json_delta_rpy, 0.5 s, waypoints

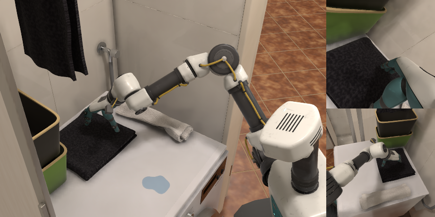R 599 -479 93, -1 1 -100, 86 -51 -1, 96, tips 15 -12 123, 21 106 124, 4 106 125, -13 107 122, -28 104 102. Camera 585 530 1029, -16 -74 -65, -98 19 1

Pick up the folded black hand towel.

{"arm": {"position": {"x": 11.8, "y": 1.1, "z": -43.4}, "rotation": {"roll": -0.1, "pitch": -0.4, "yaw": 0.2}, "index": {"index_x": 0.0, "index_y": -0.1, "index_z": 0.0}, "ring": {"ring_x": 0.0, "ring_y": -0.1, "ring_z": 0.0}}}
